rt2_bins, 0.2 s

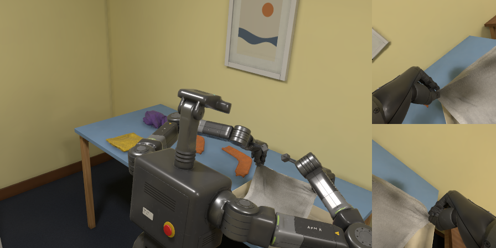R 541 -229 968, 23 -1 -97, 97 -1 23, 0, tips 15 39 124, 21 50 126, 4 48 124, -12 47 121, -28 49 109. L 546 34 969, 23 0 -97, -97 2 -23, 0, tips 15 -37 126, 22 -53 126, 4 -52 126, -13 -47 122, -28 -49 109. Base. Camera -644 -678 1721, 65 64 -40, 71 -70 3

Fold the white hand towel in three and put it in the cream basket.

0 126 128 120 128 128 128 255 128 128 128 128 128 128 128 128 128 128 128 128 128 128 128 125 128 120 128 127 128 255 128 128 128 128 128 128 128 128 128 128 128 128 128 128 128 128 128 128
